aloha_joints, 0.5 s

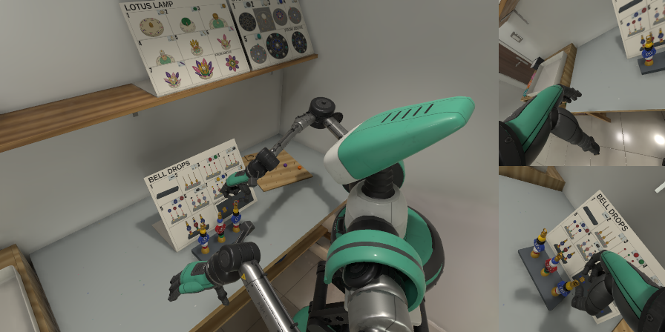R joints 123 49 -110 126 63 -71 82, 484 -108 171, 2 0 -100, 100 1 2, 13, tips 18 27 107, 17 67 108, 7 43 74, -10 40 64, -22 39 58. L joints 52 98 -27 136 81 -71 45, 415 299 231, -1 0 -100, -100 0 1, 96, tips 15 12 123, 21 -106 124, 4 -106 125, -13 -107 122, -28 -104 102. Torso joints 223. Base. Camera 180 654 883, 26 -78 -56, -95 -31 0
[0.907, 1.704, -0.467, 2.376, 1.408, -1.238, 0.791, 1.00, 0.015, 0.012, 0.123, 0.021, -0.106, 0.124, 0.004, -0.106, 0.125, -0.013, -0.107, 0.122, -0.028, -0.104, 0.102, 2.140, 0.863, -1.926, 2.195, 1.100, -1.235, 1.438, 0.14, 0.018, 0.027, 0.107, 0.017, 0.067, 0.108, 0.007, 0.043, 0.074, -0.010, 0.040, 0.064, -0.022, 0.039, 0.058, 0.223, 0.000, 0.000, 0.000]

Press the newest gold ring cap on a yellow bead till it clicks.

[0.908, 1.703, -0.466, 2.376, 1.408, -1.239, 0.791, 1.00, 0.015, 0.012, 0.123, 0.021, -0.106, 0.124, 0.004, -0.106, 0.125, -0.013, -0.107, 0.122, -0.028, -0.104, 0.102, 2.153, 0.718, -1.916, 2.218, 1.089, -1.502, 1.842, 0.14, 0.018, 0.027, 0.107, 0.017, 0.067, 0.108, 0.007, 0.044, 0.073, -0.010, 0.040, 0.065, -0.021, 0.040, 0.059, 0.223, 0.000, 0.000, 0.000]
